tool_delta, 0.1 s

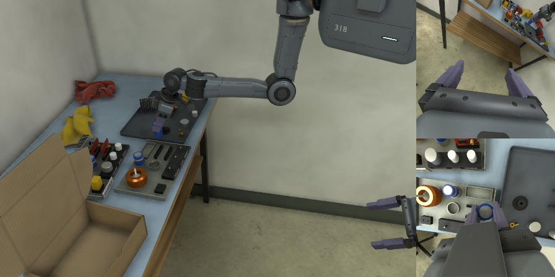R -222 808 1172, -42 91 -1, -4 -1 100, 34. L 395 767 639, -81 52 28, 15 -29 95, 94. Base. Camera 921, -2 60 80, 100 4 0

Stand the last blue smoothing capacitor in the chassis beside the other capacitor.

R503447507505500489467 L500499500 B500500500
